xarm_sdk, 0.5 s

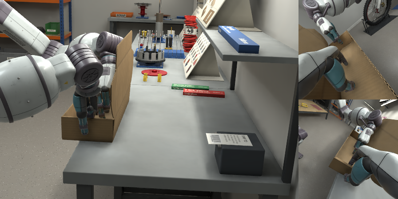R 642 -208 790, 0 5 -100, 3 100 5, 12, tips 22 37 152, 23 85 155, 9 54 88. L 663 4 763, 8 -1 -100, -1 100 -1, 45, tips 21 -13 152, 21 -102 154, 8 -54 90. Base. Camera 867 -1323 1221, -3 96 -29, 100 5 4
right.set_servo_cartesian([642.0, -208.3, 790.0, 177.0, -0.1, 178.3])
right.set_gripper_position(85)
right.move_thumb(22.3, 37.4, 152.1)
right.move_index(22.7, 84.9, 154.5)
right.move_middle(8.8, 54.3, 88.0)
left.set_servo_cartesian([663.5, 4.1, 762.6, -179.6, 4.8, -179.7])
left.set_gripper_position(319)
left.move_thumb(21.1, -12.9, 152.5)
left.move_index(21.2, -102.0, 154.2)
left.move_middle(8.3, -53.9, 90.5)
base.move(0.0, 0.0, 0.0)

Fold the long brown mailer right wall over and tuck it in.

right.set_servo_cartesian([644.6, -210.8, 800.5, 170.8, -0.1, 178.4])
right.set_gripper_position(0)
right.move_thumb(22.4, 46.5, 150.1)
right.move_index(25.0, 69.7, 151.2)
right.move_middle(8.8, 54.3, 87.0)
left.set_servo_cartesian([663.4, 4.7, 749.8, -178.9, 4.5, -179.8])
left.set_gripper_position(301)
left.move_thumb(21.6, -15.5, 153.2)
left.move_index(21.2, -101.2, 154.6)
left.move_middle(8.3, -53.9, 90.6)
base.move(-0.1, 0.0, 0.0)
